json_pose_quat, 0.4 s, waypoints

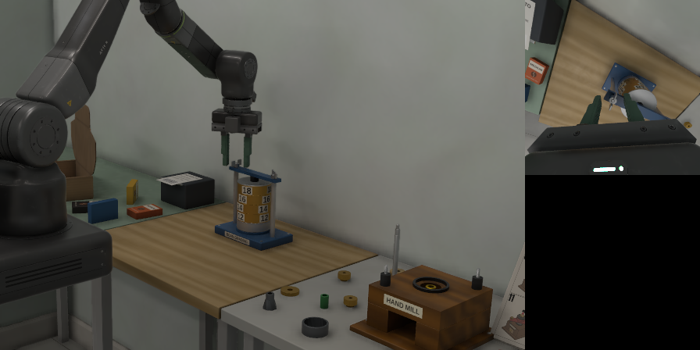R 638 61 174, 0 0 -100, 53 -85 0, 40. Base. Camera -674 -1419 658, 66 70 -25, 73 -68 3
{"arm": {"position": [0.638, 0.061, 0.174], "rotation": [0.002, 0.961, 0.278, -0.001], "gripper": 0.040}, "base": [0.000, 0.000, 0.000]}

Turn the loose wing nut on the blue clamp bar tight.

{"arm": {"position": [0.637, 0.062, 0.175], "rotation": [0.001, 0.762, 0.648, -0.001]}}
